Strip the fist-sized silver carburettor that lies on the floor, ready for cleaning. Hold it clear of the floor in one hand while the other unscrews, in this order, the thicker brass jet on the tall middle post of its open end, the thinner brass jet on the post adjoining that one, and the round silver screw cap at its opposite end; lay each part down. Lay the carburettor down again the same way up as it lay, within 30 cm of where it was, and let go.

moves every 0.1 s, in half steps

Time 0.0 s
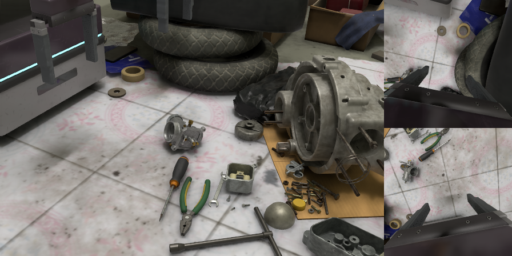C532 R446589448500600500451500413110e413469461 L495593529500600500549500587110e461472542

R500498500 L500498500
L500500496500496500500
L500504491499488498500
L502510479497474497500
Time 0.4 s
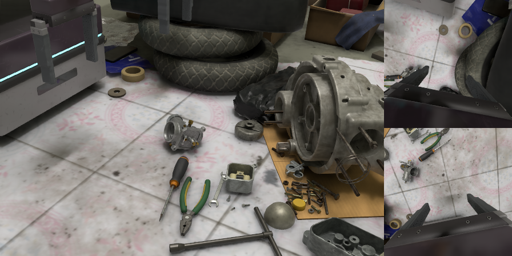C532 R446589448500600500451500413110e413469461 L495594527501600500543500590110e461473541

L503516466495458498500
L504520455493442499500
L505526447490430498500
L507528442490426498500
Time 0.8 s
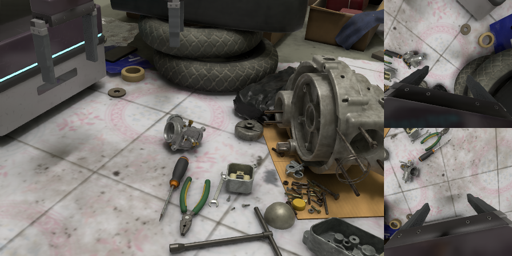C532 R446589448500600500451500413110e413469461 L496599517503600495499505600110e463477537

L506528440489424500500
L506528440487424501500
L507528442487424501500
L507528442488426503500
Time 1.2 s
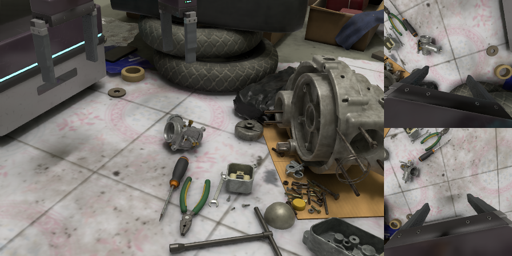C532 R446589448500600500451500413110e413469461 L498606504506599490446512583110e464483530

L506528440486426504500
L506528440485424505500
L506526440485424506500
L506526440484426509500
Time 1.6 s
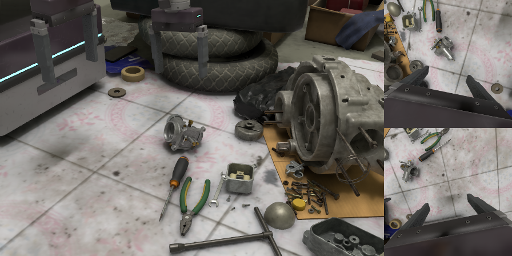C532 R446589448500600500451500413110e413469461 L499612492509598485410514540110e464491524

L506528440484426509500
L506528440483426510500
L507526442483426510500
L506524445485430511500
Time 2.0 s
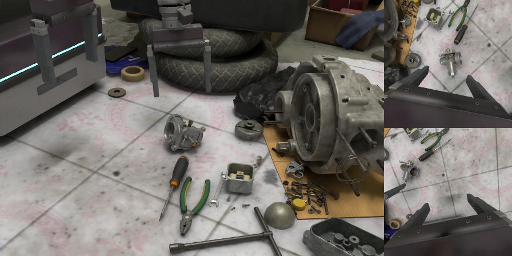C532 R446589448500600500451500413110e413469461 L501618479511597479401508485110e464500518

L505522452485440511500
L504516463488454507500
L503510477492470506500
L501504487495484502500
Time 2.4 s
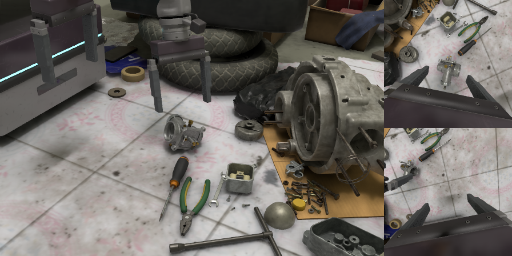C532 R446589448500600500451500413110e413469461 L501622473512596476410501457110e463506515

hold
L500498500500500500500
hold
hold
L500498500
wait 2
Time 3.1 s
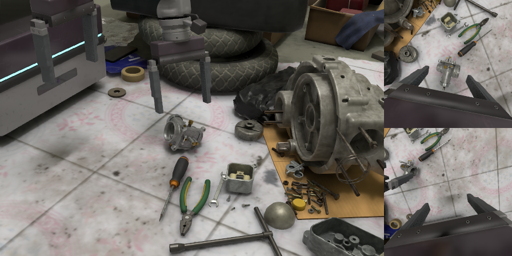C532 R446589448500600500451500413110e413469461 L501622472512596475411500455110e463506515

L500496500
hold
hold
L500500500
L500506500
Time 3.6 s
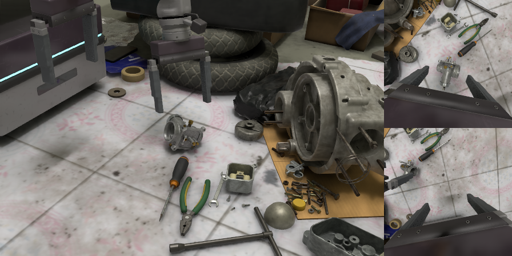C532 R446589448500600500451500413110e413469461 L501622472512596475411500455110e463506515

L497516499
L498532496
L499546494
L499554494
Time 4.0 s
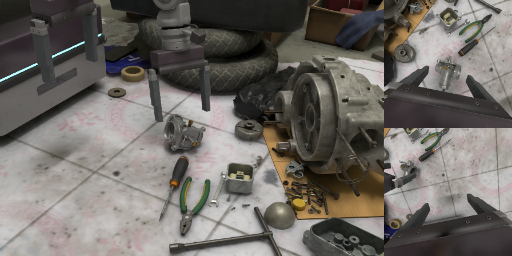C532 R446589448500600500451500413110e413469461 L501629471512596476411500455110e464513514

L502554490
L503552488
L506546489
L505534491
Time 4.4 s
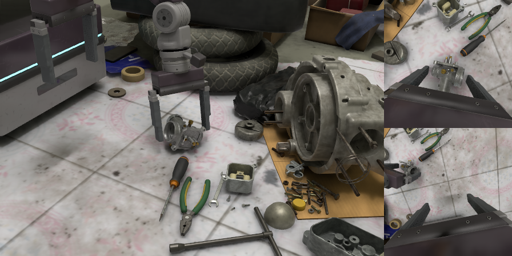C532 R446589448500600500451500413110e413469461 L502640469512596476411500455110e463526514

L504522494
L502512495
L501506497
hold
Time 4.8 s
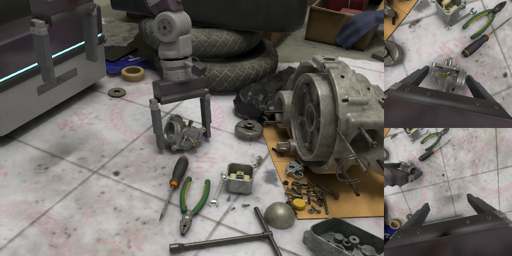C532 R446589448500600500451500413110e413469461 L502644468512596475411500455110e462531514

hold
hold
L500498500500502500460
L500498500500502500460
L500498500500500500460
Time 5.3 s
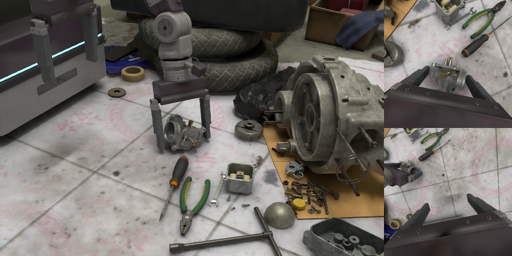C532 R446589448500600500451500413110e413469461 L502644468512596475410500456094e462531514

L500498500500498500460
L500498500500500500490
L500498500500500500490
L500498500500500500490
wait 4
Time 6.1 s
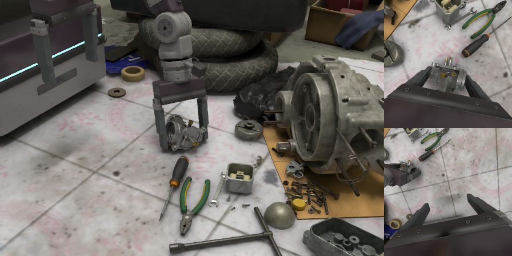C532 R446589448500600500451500413110e413469461 L502644468512596476410500456094e462532514

R503500501500508500460 L498490501
R505500502501520502460 L495478504
R511498504502538504460 L492458508
R517498503503554503460 L489446509501502502500
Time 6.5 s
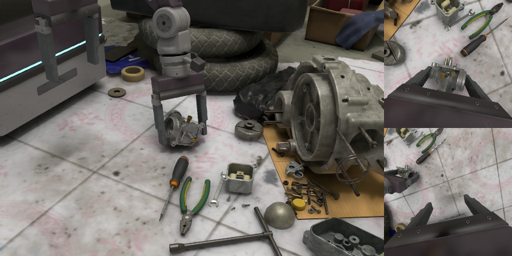C532 R448590448498600501438500421077e414470461 L501640469512596475410500456094e463525513

R522500506504568505460 L481450511501504508500
R524502505503578507460 L470464511503506516500
R525500507501582508460 L460482509502510523500
R527500506501582508486 L453492508500514529500
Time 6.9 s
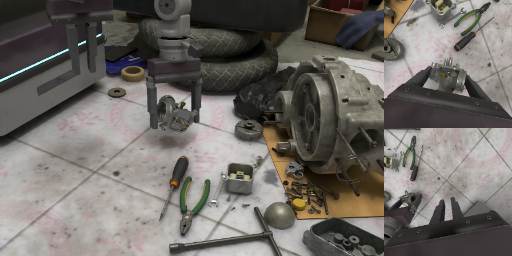C532 R453590449495600505406497466019e417474461 L495633471501597476409491460094e464518514

R527502508502582510500 L445496505495516533500
R527500508502582510500 L445492498491518534500
R525500507500580511500 L445490494486518532500
R525500507501580513500 L446486491479516531500
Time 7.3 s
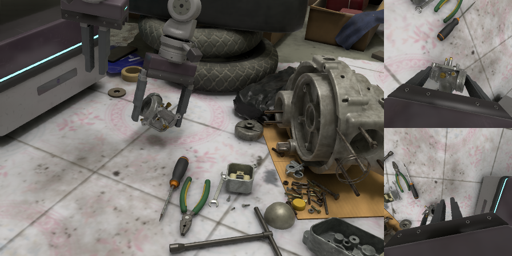C532 R458590451491599510404489525016e421479460 L484632471474593473410467473094e466523517

R527500506501580513500 L449484490474512531500
R527500506499580513500 L452482486469512529500
R527502506498578516500 L455482483465510524500
R526502508499578518500 L460480478461506521500
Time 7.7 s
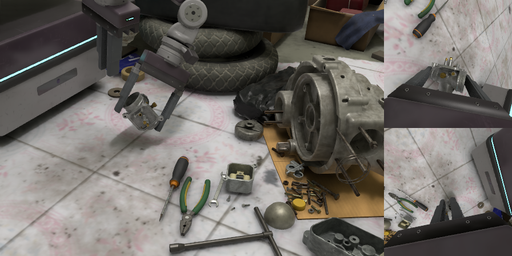C532 R464591452488598516436480574016e424486458 L473629468454578457417445491094e469530522

R525500507497578519500 L464478479458504519500
R527500506497576519500 L469476479455502513500
R525502507497574519500 L474476476453498508500
R523504507497570519500 L479476477451494504500
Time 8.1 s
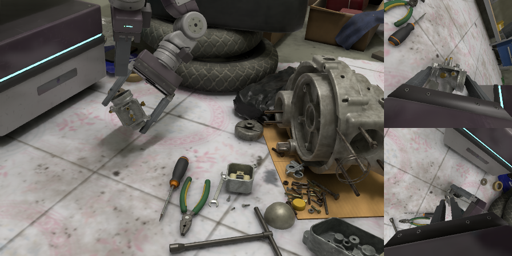C532 R470591454485596523489476596016e428494457 L467625462447556436422438511094e470536526

R517510508497558517500 L484476479450492500500
R511520510497542512500 L489476481448488497500
R503530512499524507500 L496476482448484492500
R497536512499512503500 L500478485450480487500
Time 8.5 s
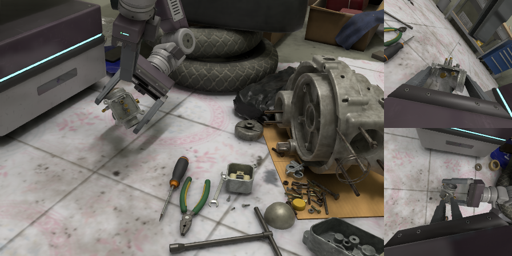C532 R472595455483595526522478595016e430502457 L465621458453533418420445524094e469544530

R495534509500504500500 L503480488453476482500
R494526507 L507484490455472478500
R496516506 L509486496462472478500
R499506503 L508488499469474479500
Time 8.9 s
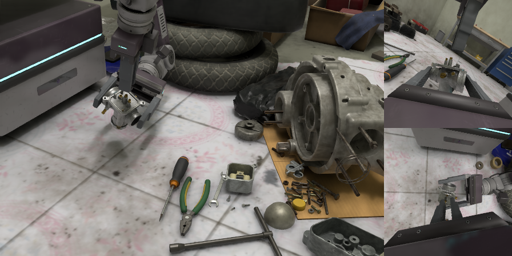C532 R471601457483595527525478594016e431504457 L466618456473508404409466523094e465554531

R500500500 L506492499478482484500
L504494500486488489500
hold
hold
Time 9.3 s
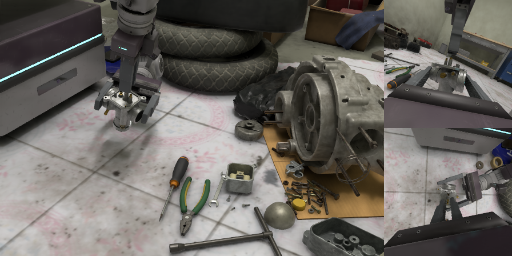C532 R471602457483595527525478594016e431504457 L467617456485496401403480515094e463558532

hold
hold
L500496500498500501500
R498496501
hold
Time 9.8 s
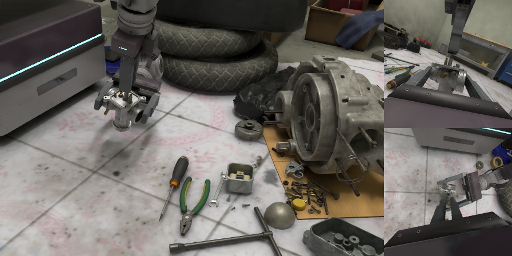C532 R471602457483595527525478594016e431504457 L467617456485495401403479515094e462559532

hold
hold
R499502503
R499506503
